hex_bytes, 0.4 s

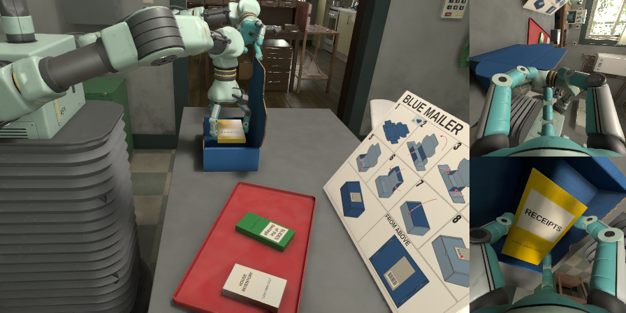R -17 388 901, 0 100 0, -100 0 -9, 96, tips 0 -64 146, 46 26 146, -46 25 147. L 66 185 1050, 8 38 -92, 52 -81 -28, 38, tips 0 27 147, 23 -14 146, -23 -13 147. Base. Camera 1308, 2 47 88, 100 -4 0

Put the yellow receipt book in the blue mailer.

7FF7FDA2E8008008006D480078680483E86B8137D4854807804801801800800800BB0800800800800800800800800800800800800
